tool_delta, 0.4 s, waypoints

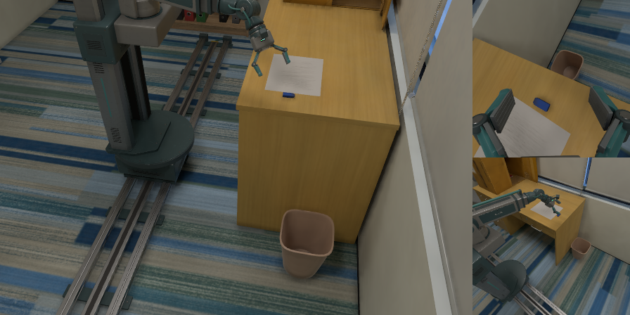R 146 787 1254, 42 71 -56, -90 30 -31, 96. Base. Camera 1674, 1 70 72, 100 -1 0

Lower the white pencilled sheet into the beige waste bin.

R381411503531503447500
